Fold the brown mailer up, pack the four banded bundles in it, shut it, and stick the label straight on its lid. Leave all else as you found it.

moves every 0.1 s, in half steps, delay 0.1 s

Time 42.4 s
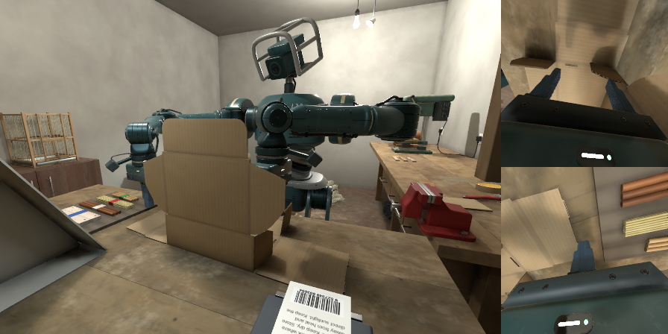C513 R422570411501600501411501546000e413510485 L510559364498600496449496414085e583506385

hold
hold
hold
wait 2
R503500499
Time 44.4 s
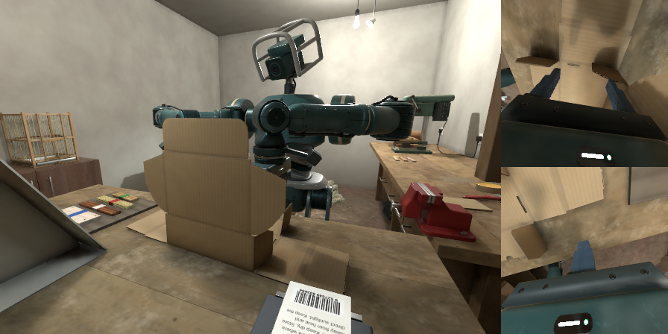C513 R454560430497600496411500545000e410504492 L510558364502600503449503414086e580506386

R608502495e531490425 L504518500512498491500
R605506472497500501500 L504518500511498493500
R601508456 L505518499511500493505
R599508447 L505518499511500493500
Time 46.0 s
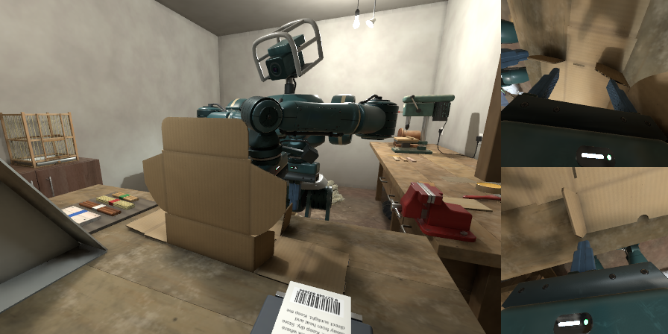C513 R529565396496600494411499545000e467507439 L510556364510598516450519415089e572506387

R484480469488500504500
R482476468487500506500
R479478464490500505500
R476480462487502506500
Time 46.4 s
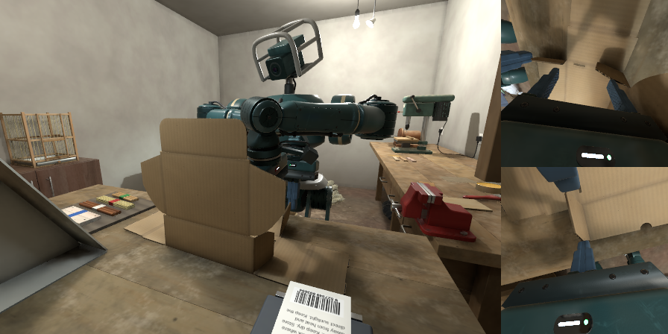C513 R527561391494599488411500545000e467504439 L510556363510598516450519415090e572506387

R483492483492502505500
R498512520503500499500
R509530547510500495500
R508544554511500493500
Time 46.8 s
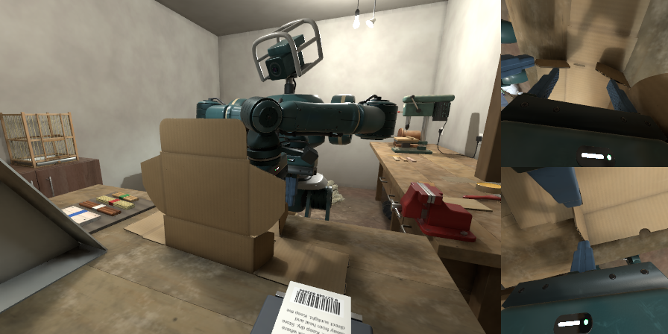C513 R526560392493599486411500545000e465504439 L510556363510598516450519415090e572506387

R500556547510500495500
R490566532509500496500
R490558517
R494532506
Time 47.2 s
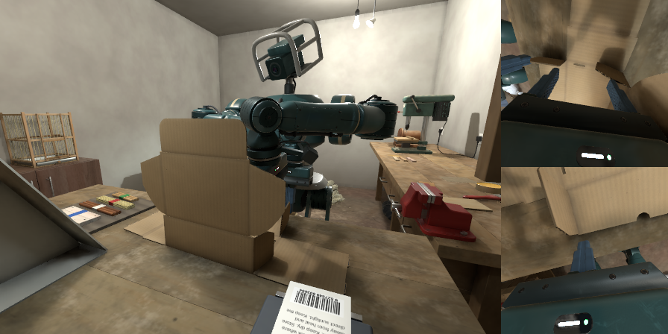C513 R526571401497600493411500545000e461511440 L510556363510598516450519415090e572506387

hold
hold
R492500490
R487500483499498502500
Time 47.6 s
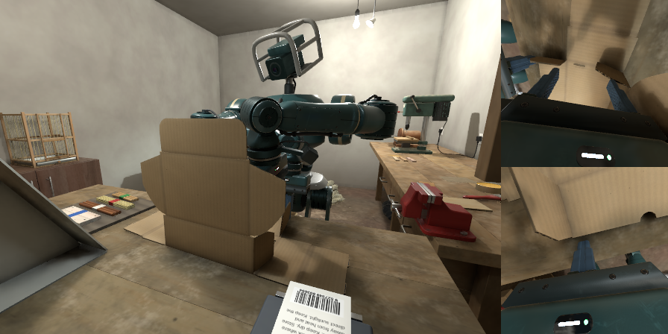C513 R525574401497600493411500545000e461511441 L510556363510598516450519415090e572506387

R486500480496498502500
R490498482493500503500
R491486483484500507500
R491474480474500512500
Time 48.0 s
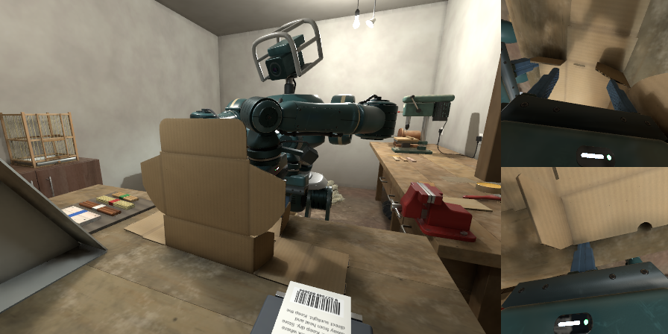C513 R523572398494599487410500544000e460509441 L510556363510598516450519415090e572506387

R488468477469500516500
R488468474467500515500
R486470468467502515500
R486472466467502515500
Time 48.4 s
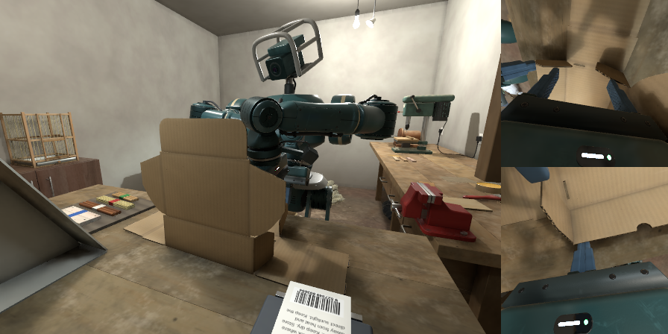C513 R521566395484593466410500544000e461502441 L510556363510598516450519415090e572506387

R484476465470500515500
R482480464473500514500
R477478456478502510500
R474478450484502507500
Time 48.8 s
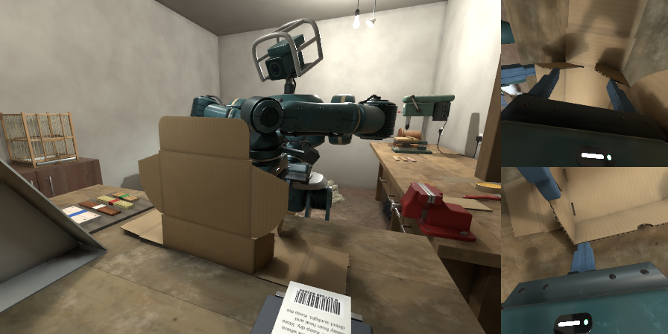C513 R518562389475584451411500545000e463499441 L510556362510598516450519415091e571506387

R479488457
R480494463 L504516505504498498497
R489498479 L499506497492498505500
L497510493481498512494
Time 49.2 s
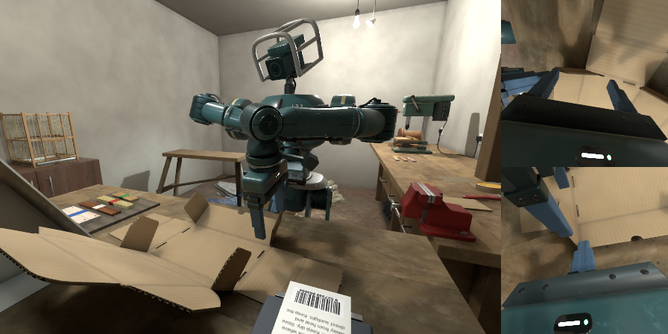C513 R515560381474582449411500545000e462498441 L510559363510598516451519415087e572507387

L497514489475498515500
L496514488475500515500
L495508492485500510500
R499498506
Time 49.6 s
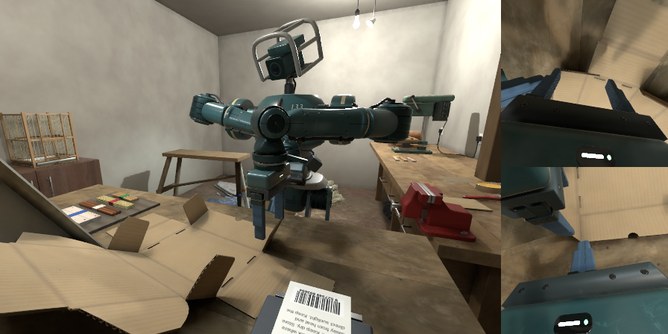C513 R515560381475582449411500545000e462498441 L510561361501600500451501413084e580507386

R498484538508500495500 L498502499499500502500
R492472572514500492500 L500502500
R463474581517500491500
R435486570517500491500
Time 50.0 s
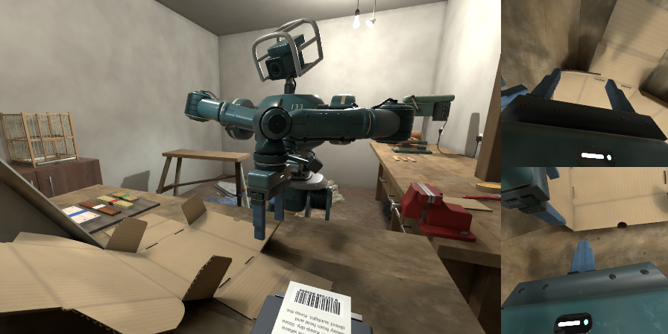C513 R512556393478587455410500544000e454495444 L510561361500600500451500413084e580508386

R413494560517500491500
R407498554516500493500
R404500552516502493500
R405500550516502493500
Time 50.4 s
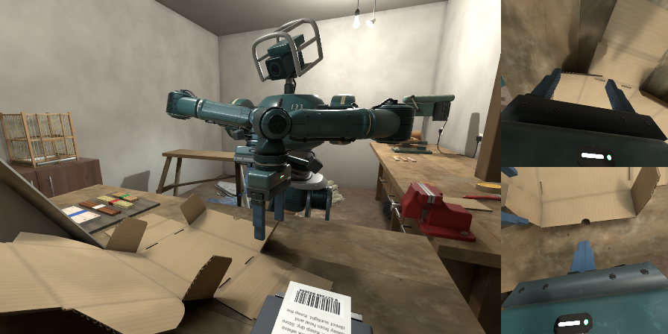C513 R493555405483592465410501544000e435494456 L510561361500600500451500413084e580508386

R406500551516500493500
R406500551516500493500
R405500550516500493500
R404500547515500495500
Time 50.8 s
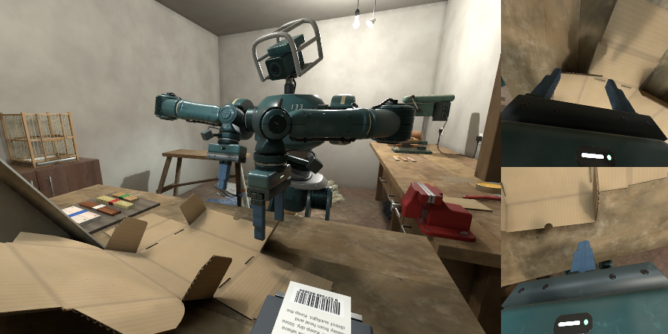C513 R474555415488596474410501544000e420496474 L510561361500600500451500413084e580508386

R401502536516500493500
R399506521517500494500
R397512501519500492500
R399516486519500492500
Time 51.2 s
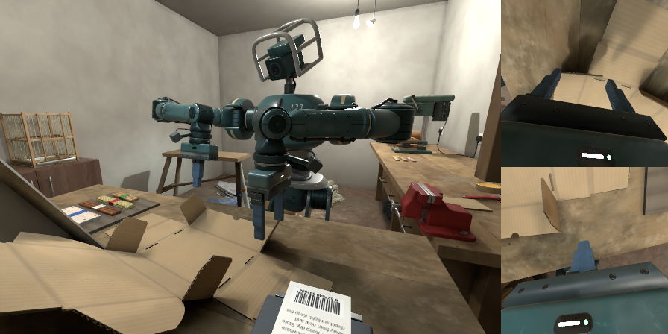C513 R453556419494599486410501544000e412499488 L510561361500600500451500413084e580508386

R399516477516502493500
R403518475516500493500e501506494
R405526471515500495500
R411536465512500496500
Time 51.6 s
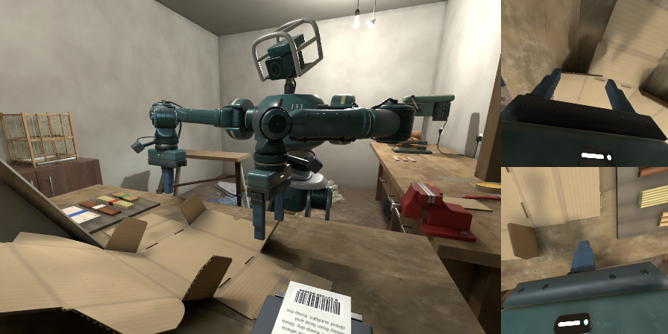C513 R433559414499600497410501544000e412501488 L510561361500600500451500413084e580507386

R424554459
R437560457502500501500
R464542471
R487516487
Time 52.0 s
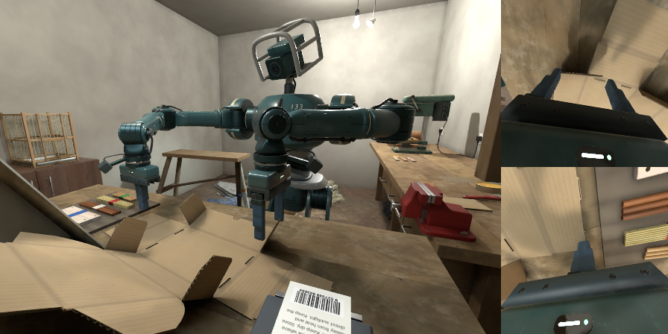C513 R420570406501600501411500545000e414506481 L510561361500600500451500413084e580508386

hold
hold
R510476499500506500514 L502458504500502500503
R518452497500510500515 L506420506500508500491
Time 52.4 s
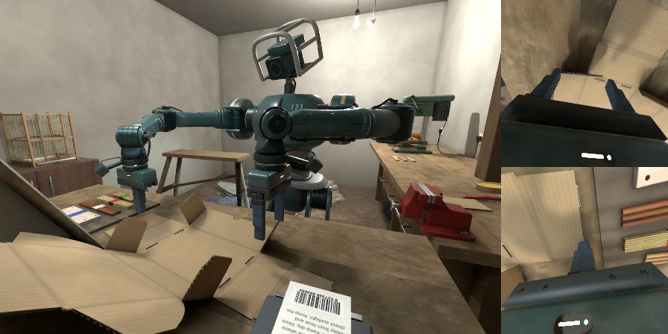C513 R420569406500600500411500546001e415506481 L510558361500600500450500413087e581506386

R525438497500512500500 L513420510500520500500
R527442498500512500511 L517454510500530500483
R532448493500512500500 L520476510500536500500
R543454491500510500503 L520486510500538500493
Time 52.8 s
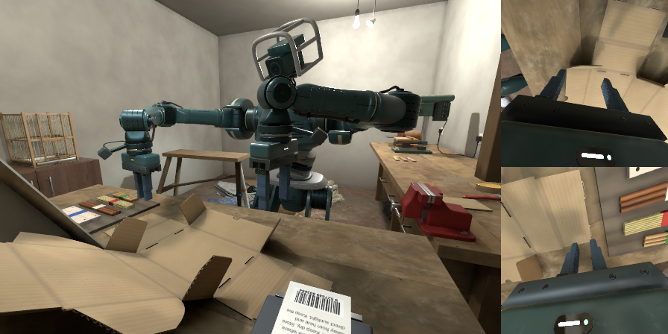C513 R425558405500600500415500552021e415502480 L512547363500600500437500422067e583502386

R552466487500506500500 L520492510501538498500
R556478485500502500503e515480479 L518496509501538498492
R559484484 L518496509500538500500
R560486485 L520498510500538500493
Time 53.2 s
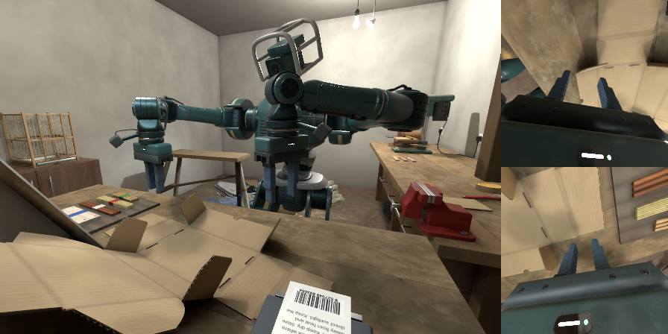C513 R436551403500600500417500556027e417498477 L516545365500600500418500442052e587501386

R561486483 L520498510500536500500
R560488482500500500505 L518500509501536498493
R560488482 L518500509501538498500
R561490483 L520500510500538500492
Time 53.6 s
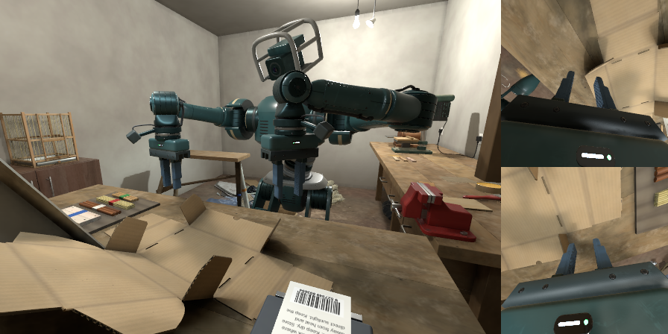C513 R450548399500600500417500556032e423495469 L521545367501600500405500470038e592501386

R559500484 L520498510500536500500
R553514485 L520498510500536500493
R534536490 L518500509500538500500
R517552494500500500503 L518500509500538500492
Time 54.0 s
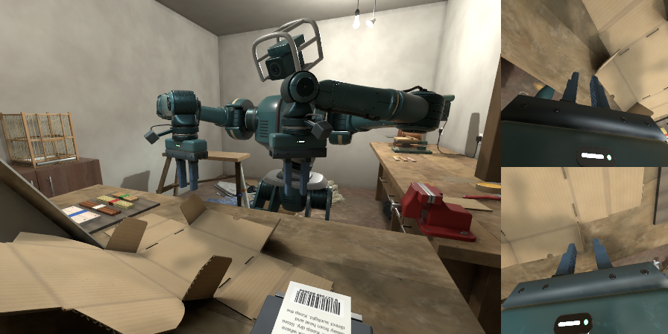C513 R460551396500600500417500556032e427496464 L525545369500600499400500496023e597502386

R505558499 L518498509501536498500
R502556501498500499497 L518498509501538498494
R502544501 L518500509500538500500
R500530500500500500500 L520500510500538500493
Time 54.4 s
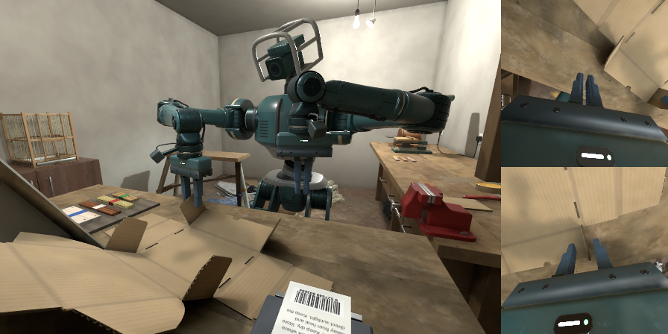C513 R461562396500600500417500556031e426502463 L529544371500600499403500523007e601502387

R500520500 L520498510501536498500
R500516500 L518498509503534499500
R500510500 L510500506500522500500
R500504500 L504500500500508500500
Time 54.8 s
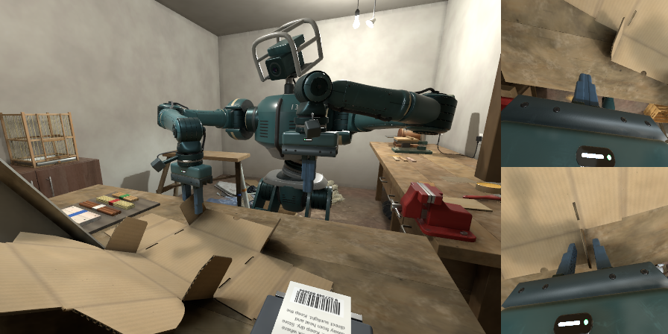C513 R461565396500600500417500556031e427503463 L532544373500600500411500545000e604503387

L500500500
R500500500500500500489
hold
hold
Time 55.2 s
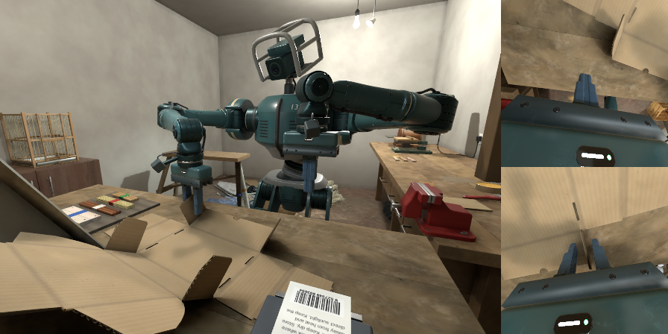C513 R461565396500600500417500556020e427503463 L532544373500600500411500545000e604503387

hold
R500500500500500500490
hold
hold
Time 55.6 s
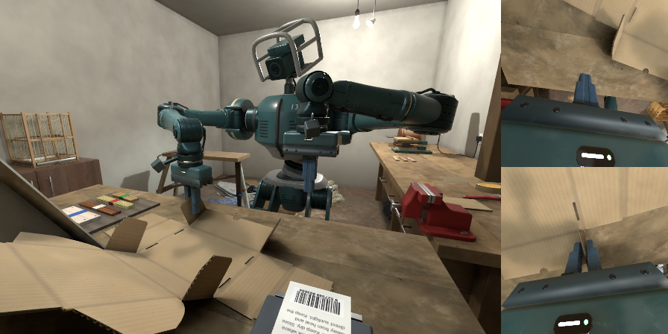C513 R461565396500600500417500556009e427503463 L532544373500600500411501545000e604503387

hold
R500500500500500500491
hold
hold
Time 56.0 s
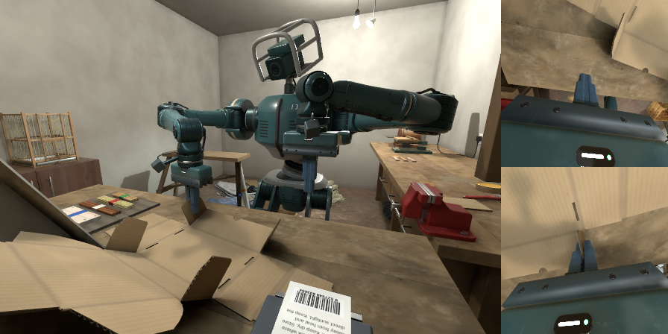C513 R461565396500600500417500556003e427503463 L532544373500600500411501545000e604503387

hold
R501500503 L500502500
R505500510500492500500 L500506500
R510500518500486500500 L500510500
R514500523500486500500 L500512500
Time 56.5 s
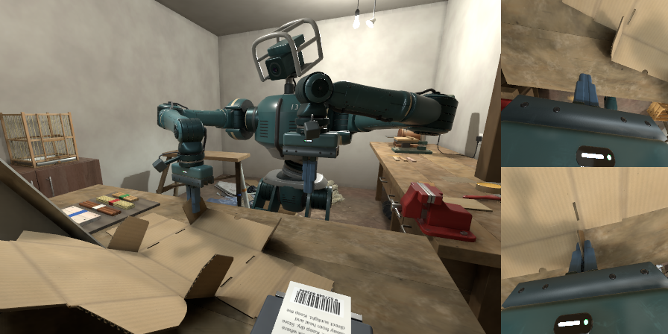C513 R462565398500600500414500552002e426503464 L532545373501600500411501545000e604503387

R516500524500490500500 L500512500
R516500524500492500500 L500512500
R516500524e495488509 L500512500
R516498524501496498500e495490509 L500514500e503498499
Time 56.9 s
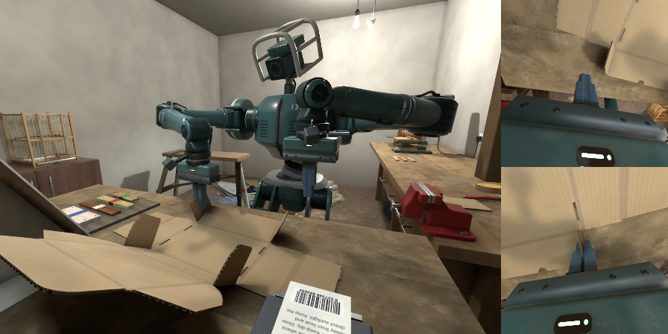C513 R466566403500600500412500547002e424502466 L532548373500600500411501545000e604505387

R516498524 L500514500
R516500524500498500500 L500512500
R516502524500498500500 L500514500
R514500523 L500512500
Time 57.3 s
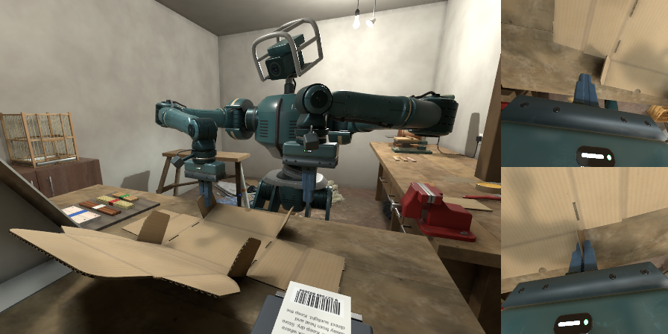C513 R469566408500600500411500545002e423501467 L532550373500600500411501545000e605505387

R514498523 L500512500
hold
R504500505
L500500500
